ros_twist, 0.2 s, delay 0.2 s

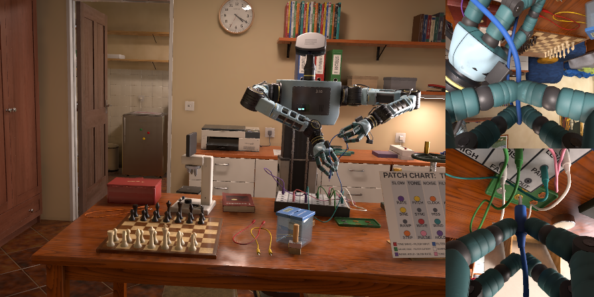R 497 16 953, 58 29 -76, -45 89 0, 4, tips 18 -9 131, 19 11 131, -19 6 130, -19 -4 130. L 478 62 1090, 19 -84 -50, 97 22 0, 0, tips 19 4 109, 19 -7 110, -19 -6 129, -19 7 129. Base. Camera 2340 -552 1319, -99 5 -15, 4 100 3

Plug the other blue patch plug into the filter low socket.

right_twist: {linear: {x: 0.003, y: -0.082, z: -0.010}, angular: {x: -0.06, y: -0.02, z: -0.64}}
right_gripper: {position: 0.000}
right_thumb: {thumb_x: 0.000, thumb_y: 0.000, thumb_z: 0.000}
right_index: {index_x: 0.000, index_y: 0.000, index_z: 0.000}
right_middle: {middle_x: 0.000, middle_y: 0.000, middle_z: 0.000}
right_ring: {ring_x: 0.000, ring_y: 0.000, ring_z: 0.000}
left_twist: {linear: {x: 0.001, y: -0.072, z: -0.034}, angular: {x: 0.00, y: 0.00, z: 0.00}}
left_gripper: {position: 0.000}
left_thumb: {thumb_x: 0.000, thumb_y: 0.000, thumb_z: 0.000}
left_index: {index_x: 0.000, index_y: 0.000, index_z: 0.000}
left_middle: {middle_x: 0.000, middle_y: 0.000, middle_z: 0.000}
left_ring: {ring_x: 0.000, ring_y: 0.000, ring_z: 0.000}
cmd_vel: {linear: {x: 0.000, y: 0.000}, angular: {z: 0.00}}
